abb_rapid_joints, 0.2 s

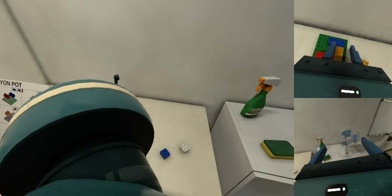R joints 49 63 -4 132 -113 61 11, 456 -237 1253, 89 45 -7, 45 -84 30, 110. L joints -26 25 59 106 -148 60 7, 254 691 814, 51 55 -66, 74 -67 1, 44. Torso joints 347. Base. Head 62 38. Camera 70 76 1288, 37 70 -61, 88 -47 0
T_ROB_R: MoveAbsJ [48.8,62.8,-3.7,132.2,-112.7,60.9,11.2], vmax, fine, tool0;
T_ROB_R: g_MoveTo 110.0;
T_ROB_L: MoveAbsJ [-25.8,24.8,58.8,106.1,-148.1,60.1,6.8], vmax, fine, tool0;
T_ROB_L: g_MoveTo 44.2;
Set_torso [347.1];
Set_base [0.0,0.0,0.0];
Set_head [62.0,37.9];

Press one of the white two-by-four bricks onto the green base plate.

T_ROB_L: MoveAbsJ [-25.9,25.8,59.7,107.1,-147.5,62.0,7.4], vmax, fine, tool0;
Set_base [0.1,0.0,0.0];
Set_head [61.9,37.9];
